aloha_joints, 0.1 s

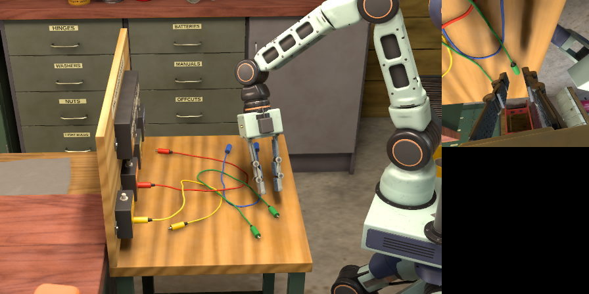R joints 8 15 15 117 23 67 -136, 344 143 67, -32 38 -87, -75 -66 0, 30. Torso joints 243. Base. Camera -93 1516 1043, 33 -79 -52, -92 -38 0
[0.134, 0.260, 0.255, 2.051, 0.395, 1.171, -2.382, 0.22, 0.243, 0.000, 0.000, 0.000]

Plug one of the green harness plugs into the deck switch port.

[0.124, 0.273, 0.263, 2.053, 0.388, 1.160, -2.391, 0.22, 0.243, 0.000, 0.000, 0.000]
